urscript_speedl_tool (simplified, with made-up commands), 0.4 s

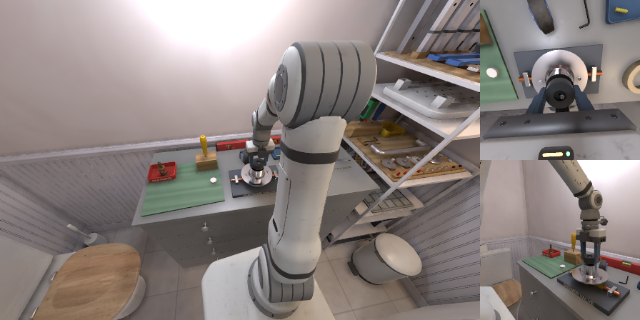R 82 530 511, 0 100 0, 99 0 16, 52. Base. Camera 664, 0 71 71, 100 0 0

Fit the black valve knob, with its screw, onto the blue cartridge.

speedl(in_tool([0.000, 0.000, -0.007, 0.00, 0.00, 0.00]), a=5)
rq_move(158)
set_base([0.000, 0.000, 0.000])
